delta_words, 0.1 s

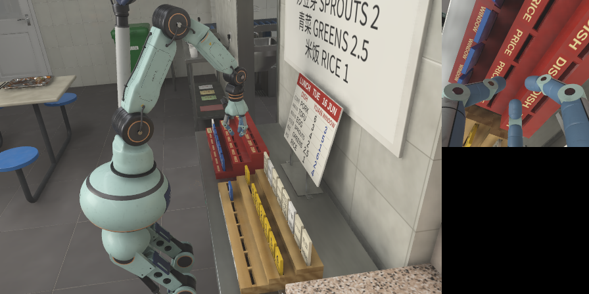R 32 668 1402, 0 100 1, 99 0 12, 29, tips 0 -22 146, 19 11 147, -19 11 147. Base. Camera 815, -3 46 88, 100 6 0

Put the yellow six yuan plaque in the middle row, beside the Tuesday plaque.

R right 7 down 1 near 54 tipaway 0 open 1i500500500m500500500
